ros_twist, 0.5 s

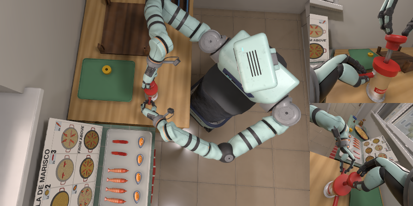R 483 -262 221, -1 0 -100, 97 24 -1, 22, tips 12 22 105, 19 56 105, 6 57 104. L 530 -220 102, -54 -57 -62, -70 71 -4, 7, tips 13 -28 104, 18 -47 105, 5 -49 105. Base. Camera 648 -43 1067, -14 -16 -98, -75 66 0

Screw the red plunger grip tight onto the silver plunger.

right_twist: {linear: {x: 0.001, y: 0.001, z: 0.014}, angular: {x: -0.01, y: -0.01, z: -1.66}}
right_gripper: {position: 0.039}
right_thumb: {thumb_x: 0.001, thumb_y: -0.026, thumb_z: -0.001}
right_index: {index_x: 0.002, index_y: 0.025, index_z: 0.000}
right_middle: {middle_x: -0.001, middle_y: 0.024, middle_z: 0.001}
left_twist: {linear: {x: 0.001, y: 0.001, z: -0.001}, angular: {x: 0.00, y: 0.00, z: 0.00}}
left_gripper: {position: 0.000}
left_thumb: {thumb_x: 0.000, thumb_y: 0.000, thumb_z: 0.000}
left_index: {index_x: 0.000, index_y: 0.000, index_z: 0.000}
left_middle: {middle_x: 0.000, middle_y: 0.000, middle_z: 0.000}
cmd_vel: {linear: {x: 0.000, y: 0.000}, angular: {z: 0.000}}
